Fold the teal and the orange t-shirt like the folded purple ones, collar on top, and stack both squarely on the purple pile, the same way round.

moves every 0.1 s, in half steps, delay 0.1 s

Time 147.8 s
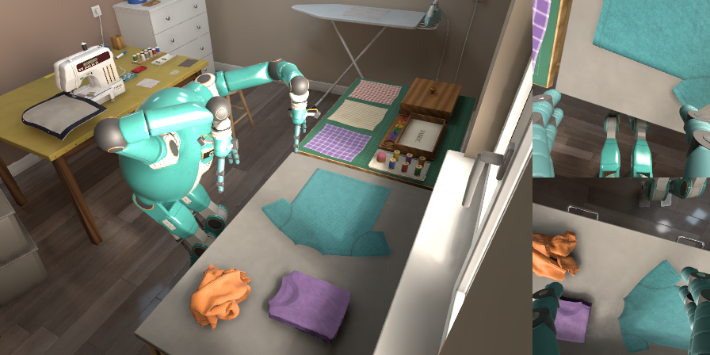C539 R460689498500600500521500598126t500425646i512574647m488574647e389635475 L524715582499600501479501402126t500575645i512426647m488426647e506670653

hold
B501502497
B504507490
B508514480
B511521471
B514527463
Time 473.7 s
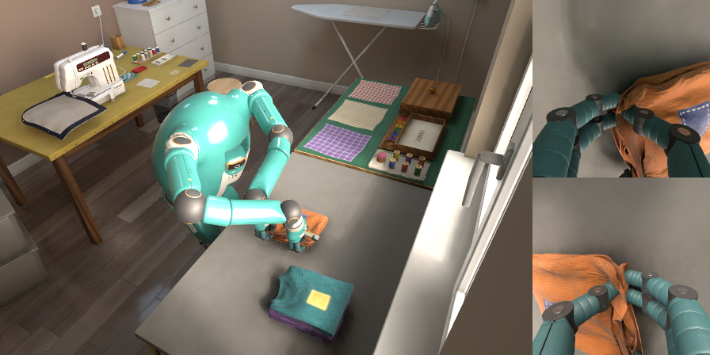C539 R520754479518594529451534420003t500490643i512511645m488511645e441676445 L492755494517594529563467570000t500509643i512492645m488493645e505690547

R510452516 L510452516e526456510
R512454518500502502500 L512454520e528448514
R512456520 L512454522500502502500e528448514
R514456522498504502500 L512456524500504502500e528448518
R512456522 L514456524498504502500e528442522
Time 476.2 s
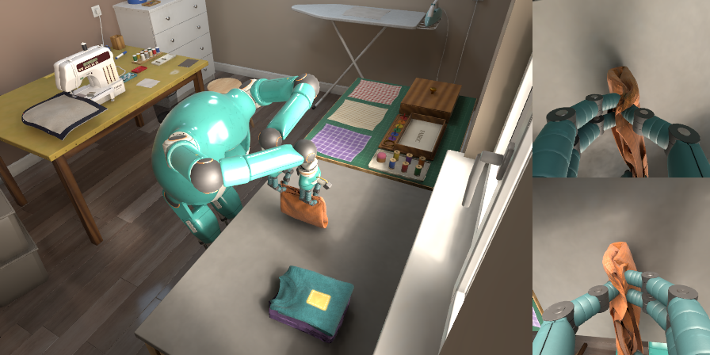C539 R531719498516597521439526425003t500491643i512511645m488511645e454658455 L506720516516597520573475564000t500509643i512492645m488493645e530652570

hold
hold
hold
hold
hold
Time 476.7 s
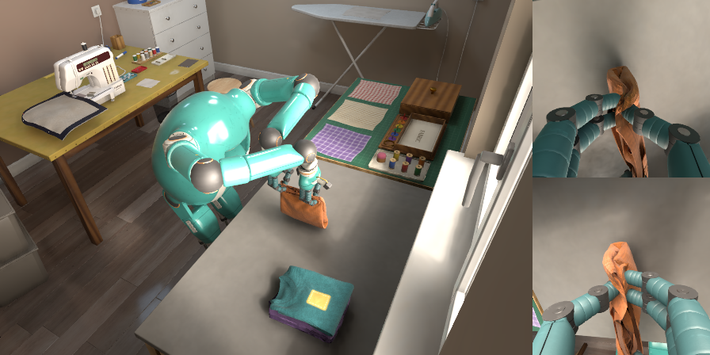C539 R531719498516597521439526425003t500491643i512511645m488511645e454658455 L506720516516597520573475564000t500509643i512492645m488493645e530652571

hold
hold
hold
R502488504498506500500 L506488508500506500500
R506474510498512502500 L512472518500512500500
R510458514498518502500 L522458528498516502500
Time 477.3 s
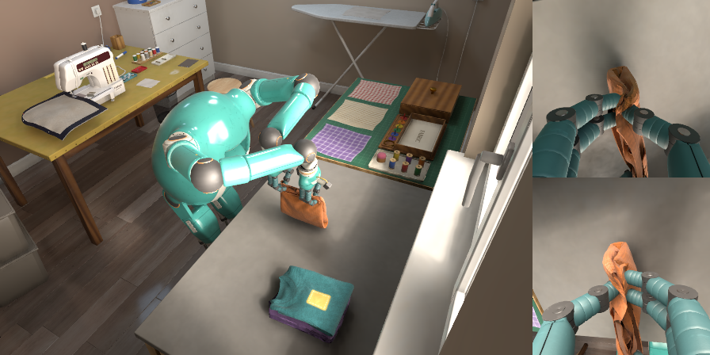C539 R531717498516597519437525427003t500491643i512511645m488511645e455656456 L507719517516597520575475561000t500509643i512492645m488493645e531651573

R512452516498522502500 L528452532496520502500
R514452512498524502500 L532452532498524502500
R512458506498526502500 L532456528498526502500
R510462500498530502500 L536464522500528502500i500513494
R510466498498534502500 L538466519500530500500
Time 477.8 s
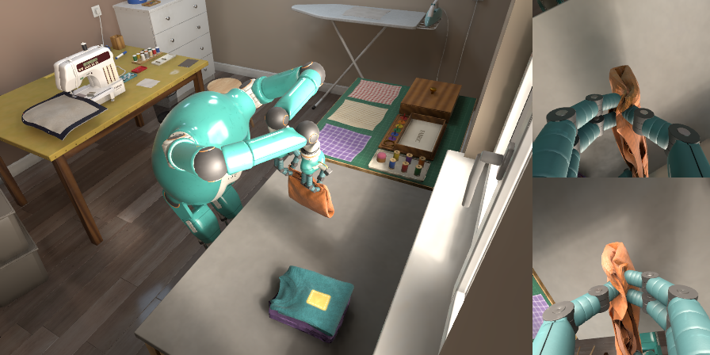C539 R534705501518597514422523442003t500491643i512511645m488511645e457650461 L515707525518598513587478545000t500509643i512492645m488493645e538646585

R510470496500534500500 L540470517500532498500
R510474494500534498500e498476514 L542472515500532498500
R510476494500534500500i500486494 L544476513500532500500
R512476496500534500500 L546478509500532500500
R512476496500534498500 L546478505500532496500
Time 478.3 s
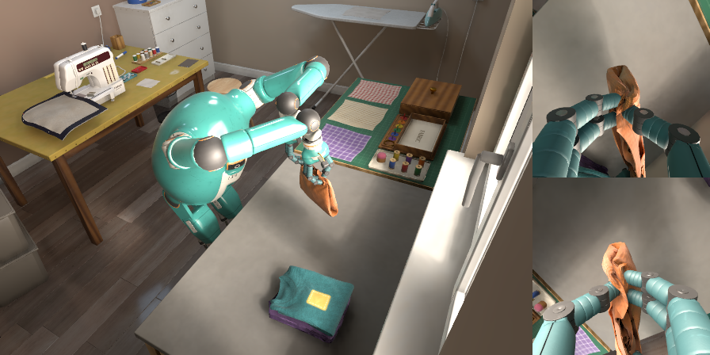C539 R537698500521597508409523466002t500492643i512510645m488511645e457645464 L525700528521597508595478521000t500508643i512492645m488493645e542645593

R512480496498534496500 L546480503500532494500
R512482496498534494500i500486494m500488495 L546480503500532494500
R514482496500534494500t500516492 L548482501500532494500
R516484496500534496500 L552482499500532494500
R518484494500534494500m500488495 L552484495500532494500
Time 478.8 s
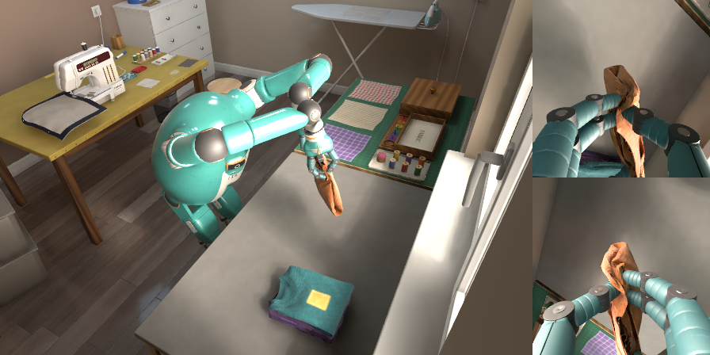C539 R540693499526597500403526497001t500492643i512509645m488510645e458641467 L538694529526597501596474491000t500508643i512492645m488493645e545646600

R520484494500534494500t500516492 L554486493498532494500
R520486494500532494500 L556486491498532494500
R524488494498532494500t500516491i500486494 L558486489498530492500
R528488490496532492500e514482526 L558488485498530492500
R532488490496530492500 L562488481496530492500
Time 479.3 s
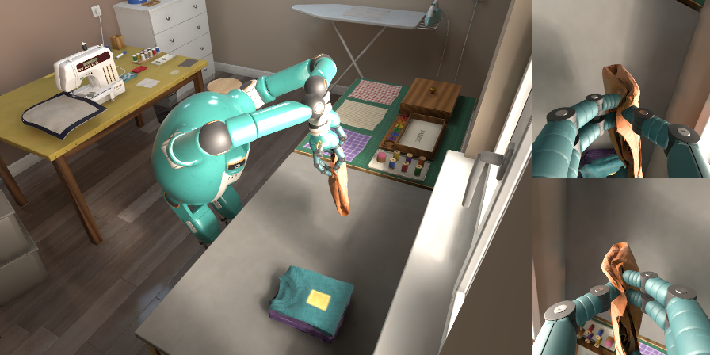C539 R547689497530595490410531529000t500492643i512509645m488510645e462637473 L554690526530595491587468462000t500508642i512492645m488493645e548649605

R534488490496528492500 L562488479496528492500
R530494490496524494500 L552492481496522492500
R522496492498518494500 L538496485498516494500
R512498496 L520498492
hold
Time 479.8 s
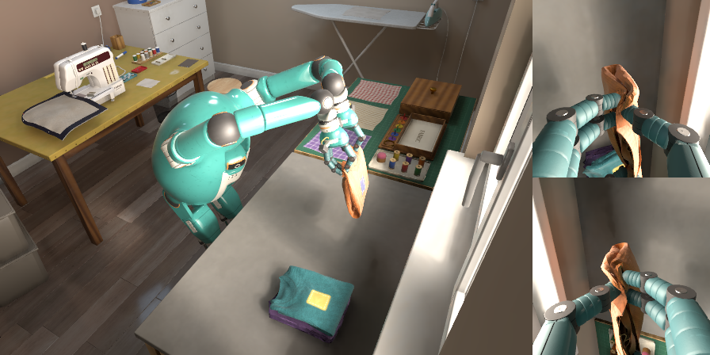C539 R554686494532593482419537546000t500492643i512509645m488510645e466636478 L567688522532593482576463447000t500508642i512492645m488493645e549651605

L498498500498502500500
hold
hold
hold
hold
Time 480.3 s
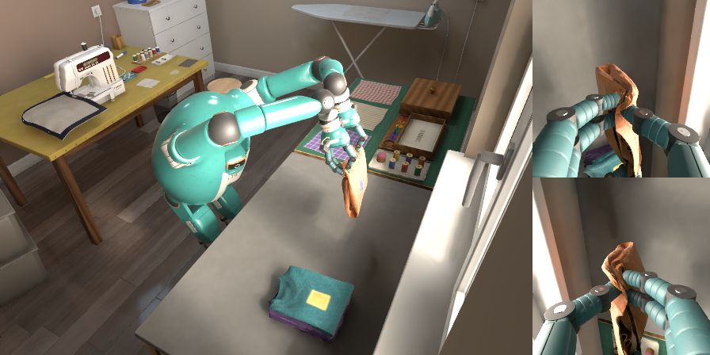C539 R555686494533593481420538547000t500492643i512509645m488510645e466636478 L568688521532593481575463446000t500508642i512492645m488493645e549651605

hold
hold
B500499500
B500496500
B500492500
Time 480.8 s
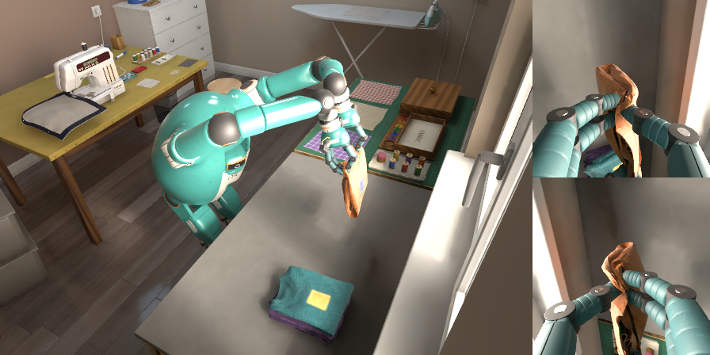C539 R554686494532593481420538546000t500493643i512509645m488510645e466636478 L568688521532593481575463446000t500508642i512492645m488493645e549651605

L500500498 B500488500
B500485500
B501482500
B501480500
R500500498 B501477500
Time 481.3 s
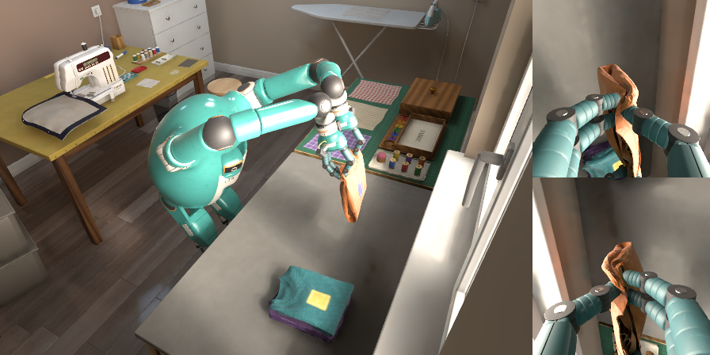C539 R551686489532593481420538546000t500493643i512509645m488510645e463636472 L565688516532593481575463446000t500508642i512492645m488493645e546651599

B500474500
B500471500
B500469500
B501467500
B501465500
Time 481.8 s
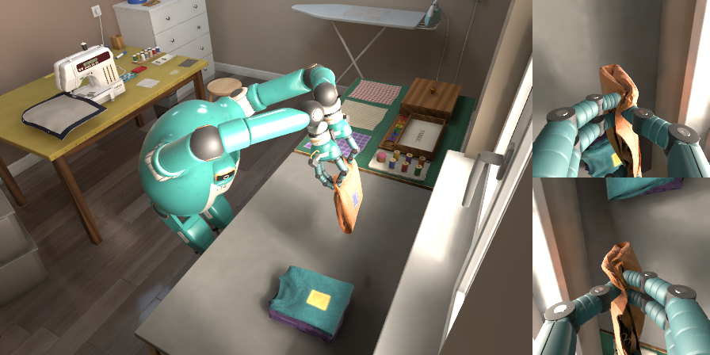C539 R543686474533593481420538547000t500493643i512509645m488510645e454636457 L557688501532593481575463446000t500508642i512492645m488493645e537651584

B501463500
B501462500
B501462501
B501461501
B501461500
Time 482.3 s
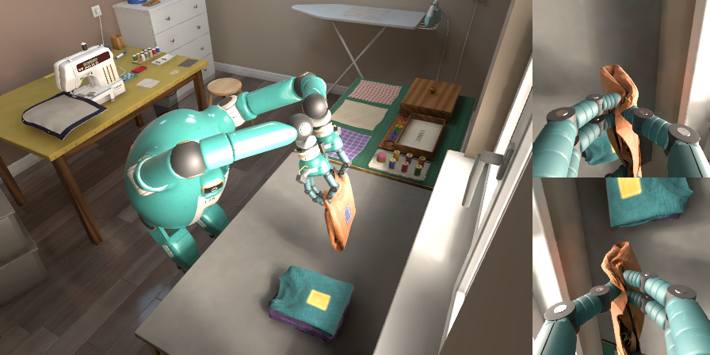C539 R534686457533593481420538546000t500493643i512509645m488510645e444636439 L547688484532593481575463446000t500508642i512492645m488493645e527651566

B500461500
B500461500
B501461500
B501462500
B501464500
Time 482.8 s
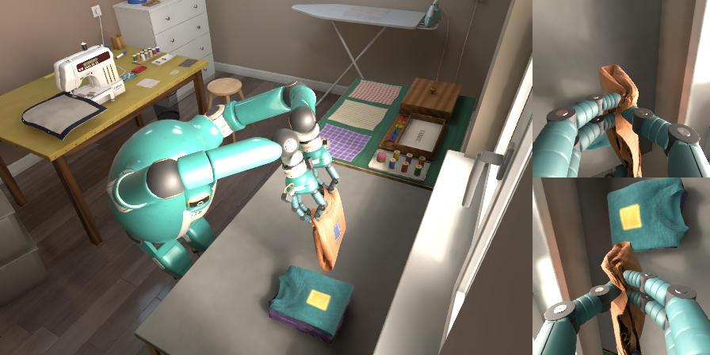C539 R524686440533593481420538546000t500493643i512509645m488510645e436636424 L537688467532593481575463446000t500508642i512492645m488493645e519651551

B501466500
B501467500
B500469500
B500471500
B501474500
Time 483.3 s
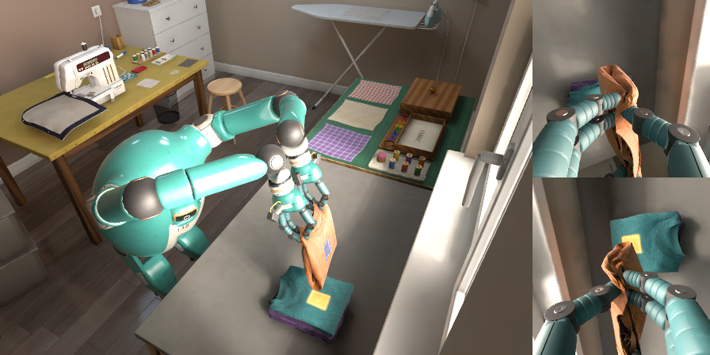C539 R514686422533593481420537546000t500493643i512509645m488510645e425636405 L528688449532593481575463446000t500508642i512492645m488493645e508651532

B501477500
B500480500
B500483500
B500486500
B500489500
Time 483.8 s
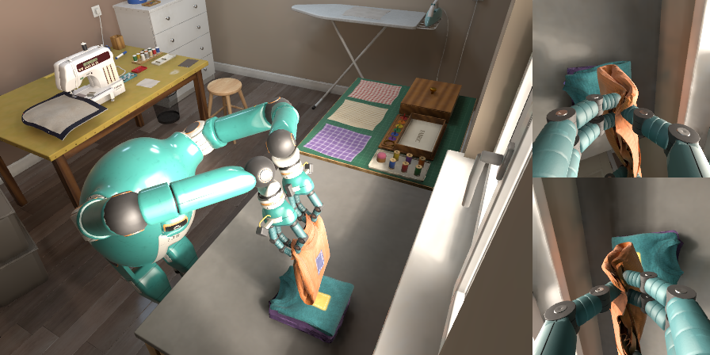C539 R509686413533593481420538546000t500493643i512509645m488510645e421636397 L523688440532593481575463446000t500508642i512492645m488493645e504651524

B500493500
B500496500
hold
hold
hold
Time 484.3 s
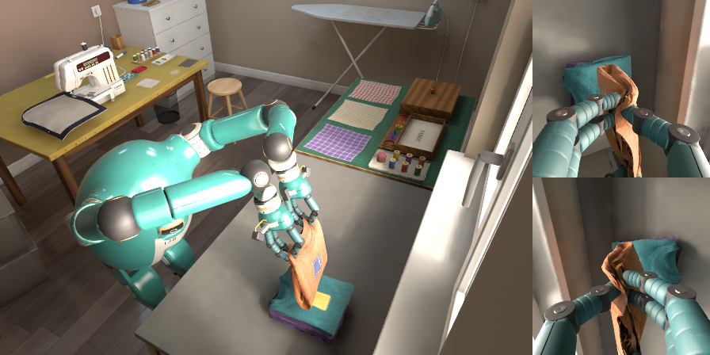C539 R508686410533593481420538546000t500493643i512509645m488510645e419636394 L521688437532593481575463446000t500508642i512492645m488493645e502651521

hold
hold
R508500496 L508500496
R518500492498500498500 L518500492498498498500
R530502486498500496500 L530504486496498496500
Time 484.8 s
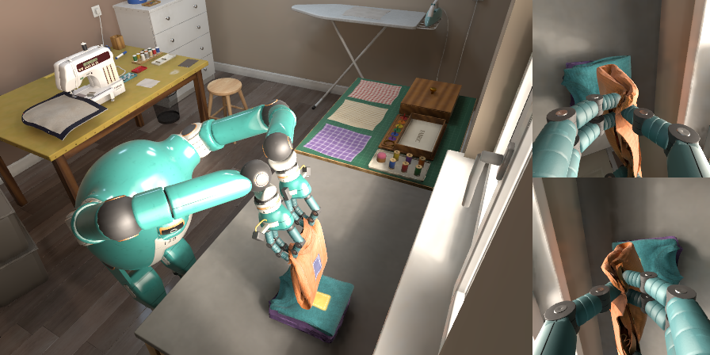C539 R509686410533593481420538546000t500493643i512509645m488510645e420637395 L522688437532593481575462446000t500508642i512492645m488493645e502651521

R538504483496500494500 L538504481496498494500
R540506481496500494500 L540506479496498494500
R540506479496502494500 L538506479496496496500
R538510479498502494500 L538508481496498496500
R538510481496500494500 L538510479496498494500
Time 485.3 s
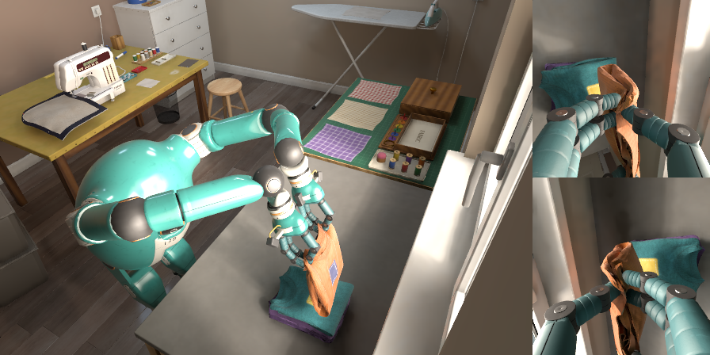C539 R518687405536591478422542546000t500492643i512509645m488510645e425640397 L531689432536591479575458449000t500508642i512492645m488493645e502653517

R540514479496500494500 L540514477496500494500
R540518477496500494500 L540518477496500494500
R532524480498500494500 L532524482496500494500
R522528488496500494500 L520528488496500494500
R510534494496500492500 L510534494496500492500
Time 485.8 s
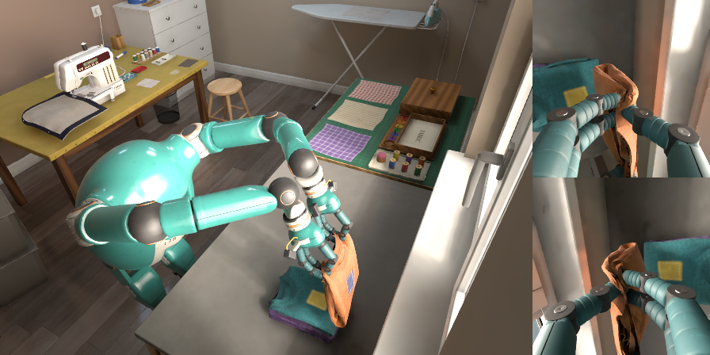C539 R528692400541588476424547545000t500492643i512509645m488510645e431646400 L541693427541588476573453451000t500508643i512492645m488493645e502657512

R502540500496500492500 L502538498496500492500
R498536500496500494500 L500536500496500494500
R498528502498500496500m500488495 L498528500496500496500
R498516500 L500516502
L500506500
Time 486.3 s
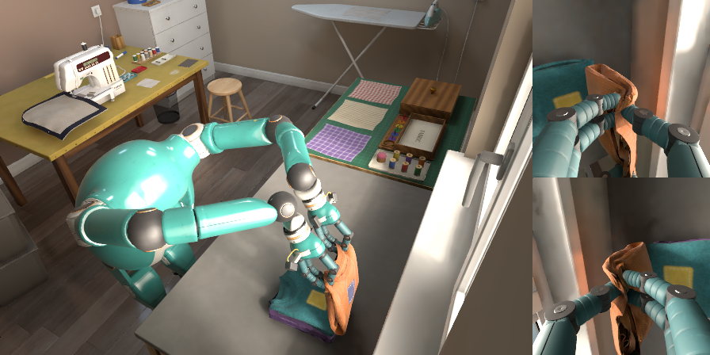C539 R529701399546585473427553543000t500492643i512509645m488509645e431648396 L543703426546585473570447453000t500508643i512492645m488493645e504662515

hold
hold
hold
hold
hold
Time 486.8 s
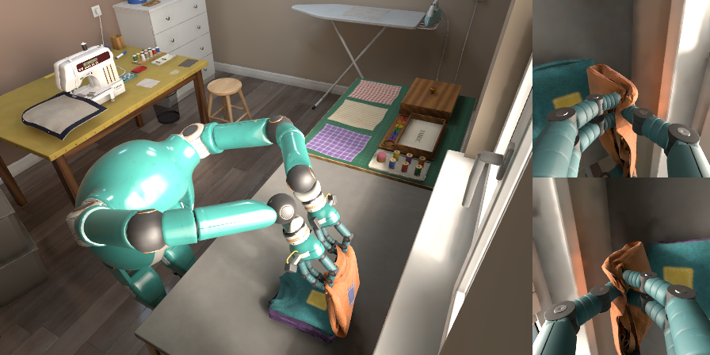C539 R529702399546585473427553543000t500492643i512509645m488509645e430648396 L543703426546585473570447453000t500508643i512492645m488493645e504662515

hold
hold
hold
hold
hold
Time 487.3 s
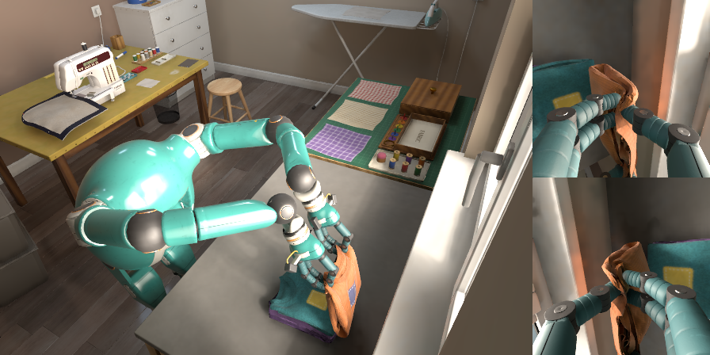C539 R529702399546585473427553543000t500492643i512509645m488509645e430648396 L543703426546585473570447453000t500508643i512492645m488493645e504662515

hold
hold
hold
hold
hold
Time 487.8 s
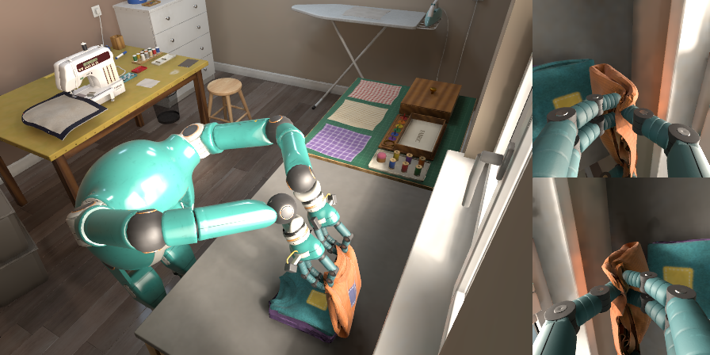C539 R529702399546585473427553543000t500492643i512509645m488509645e430648396 L543703426546585473570447453000t500508643i512492645m488493645e504662515

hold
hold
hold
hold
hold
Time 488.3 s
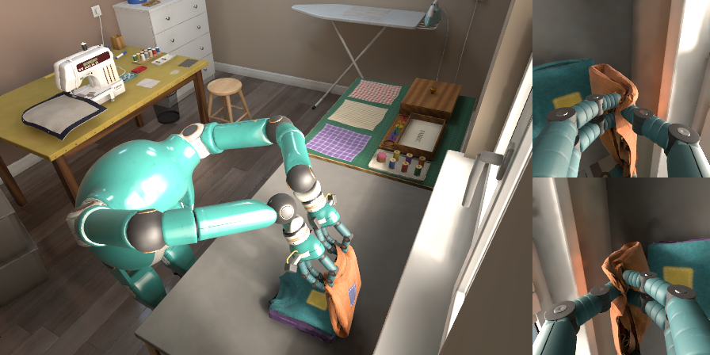C539 R529702399546585473427553543000t500492643i512509645m488509645e430648396 L543703426546585473570447453000t500508643i512492645m488493645e504662515

R494504504 L500504500
R486510508 L500508500
R480516512 L500516502
R480524512498500498500e488488494 L498524502500500498500
R484532510498500496500 L496534502498500496500
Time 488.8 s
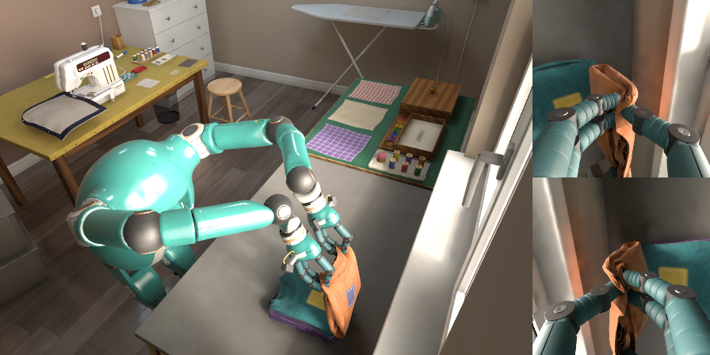C539 R526704401546585473427553543000t500492643i512509645m488509645e428647395 L543706426546585473570447453000t500508643i512492645m488493645e505663516

R488538508498500494500 L492540504496500494500
R488538506496500494500 L486538508496500494500
R486532508496500492500 L482532512496500492500
R480528512496500492500 L476528516494500492500
R478526514496500492500 L472528518494500492500
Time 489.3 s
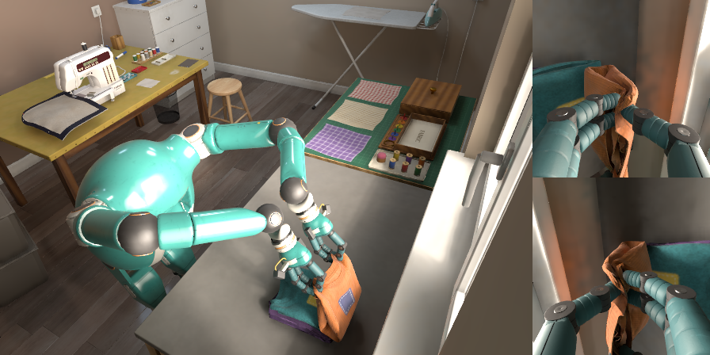C539 R523713403551581470430559541000t500492643i512509645m488509645e426647392 L539715428551581470567441455000t500508643i512492645m488493645e507667521

R478526514494500492500 L472528516496500492500e506504522
R478528514494500492500 L474528516496500492500e504504514
R478528512496500492500m500488495 L474526516496500492500e504504516
R478526512496500492500 L474528516496500492500
R476532514496500492500 L474530516496500492500
